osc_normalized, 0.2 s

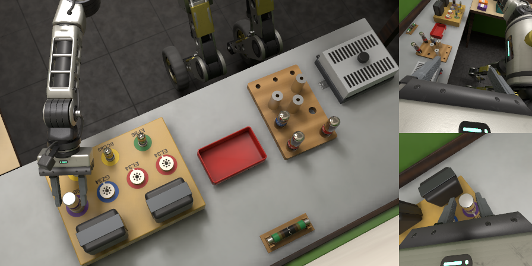R 566 -691 936, 70 -28 -66, -37 -93 0, 46. L 258 157 1147, 13 -80 -59, -99 -10 -8, 110. Base. Camera 857 -545 1989, -29 17 -94, 41 91 4

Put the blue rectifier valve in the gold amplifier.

[-0.070, 0.096, 0.234, -0.001, 0.003, 0.026, 0.17, 0.000, 0.000, 0.000, 0.000, 0.000, 0.000, -1.00, 0.000, 0.000, 0.000]
